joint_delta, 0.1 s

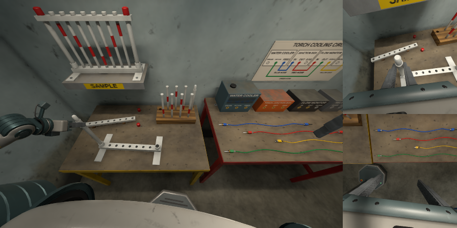R joints 5 102 4 116 105 -93 27, 410 -536 481, 0 0 -100, 0 -100 0, 128. L joints 109 114 -122 131 -126 51 -145, 417 570 306, 60 6 -80, 10 -99 0, 24. Torso joints 826. Base. Camera 129 12 828, 64 10 -76, 15 -99 0

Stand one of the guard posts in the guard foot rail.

R501499499500500500500500 L499499497499498497501477 B500500500
